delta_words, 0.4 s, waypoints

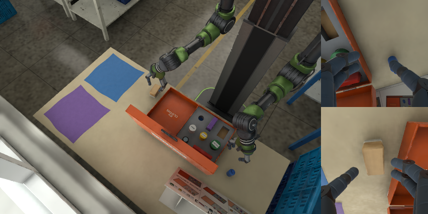R -19 1091 702, -10 98 -18, 87 0 -49, 56, tips 0 -37 145, 12 36 146, -12 36 147. L 378 1049 295, -3 100 -1, 47 1 -88, 51, tips 0 35 145, 12 -34 147, -12 -34 147. Base. Camera 1964, 1 89 46, 100 -1 0

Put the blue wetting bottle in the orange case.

R down 21 near 1 close 3t500502500i500499500m500497500 L left 12 down 12 near 79 cw 10 tipright 2 open 2t500501500i500499500m500499500 B500500500
